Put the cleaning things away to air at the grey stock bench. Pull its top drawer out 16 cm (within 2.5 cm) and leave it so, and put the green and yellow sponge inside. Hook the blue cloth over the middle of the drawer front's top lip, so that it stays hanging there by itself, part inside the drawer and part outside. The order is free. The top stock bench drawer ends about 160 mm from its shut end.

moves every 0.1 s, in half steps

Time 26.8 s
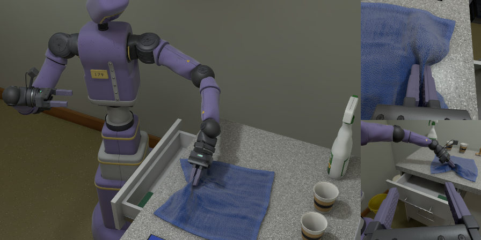C539 R404741580600507498499485401068e357775623 L502785523466558426409500542005e515743613

L469416554481520513500
L465414559482522512500
L463414563483522510500
L463416564487520510500
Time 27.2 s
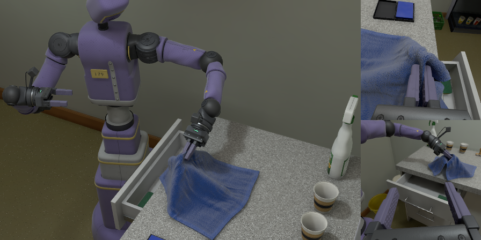C539 R404741580600507498499485401068e357775623 L496767535451545425416499555005e522738627

L463418564490518507500
L463422563494516504500
L464428561497512501500
L465432559501510498500
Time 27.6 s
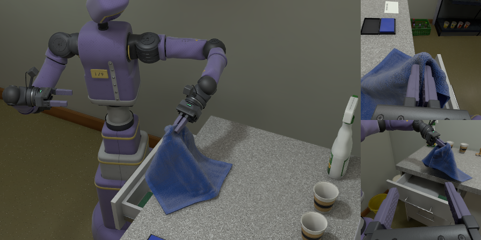C539 R404741580600507498499485401068e357775623 L489751549442540429422499563005e525733638

L466436557504508495500
L467438555508504492500e504498515
L469442556510502491500
L471448551510502491500
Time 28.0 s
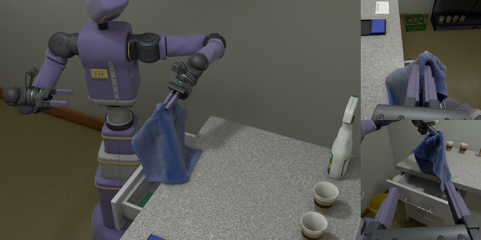C539 R404741580600507498499485401068e357775623 L482738561442547433424500565005e526732644

L473456545510500491500
L480466535509500491500
L486476522507500494500
L491488511
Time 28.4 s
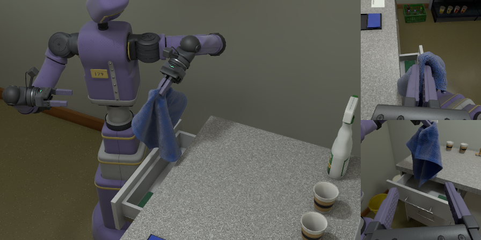C539 R404741580600507498499485401068e357775623 L478731568446554436424500565005e526731643

L495496506
hold
hold
hold
